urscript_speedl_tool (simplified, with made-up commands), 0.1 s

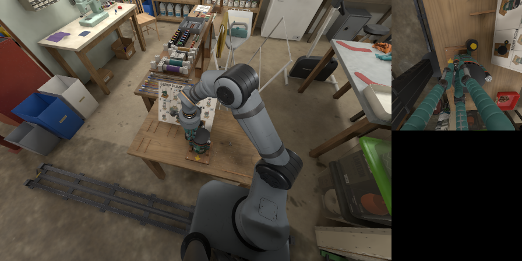R -29 700 414, -1 100 -1, -36 0 93, 15. Base. Head 15 57. Camera 915, 0 84 54, 100 0 0

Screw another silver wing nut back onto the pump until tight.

speedl(in_tool([0.000, 0.000, 0.000, -0.01, 0.00, 2.21]), a=5)
rq_move(254)
set_base([0.000, 0.000, 0.00])
set_head([0.00, 0.00])
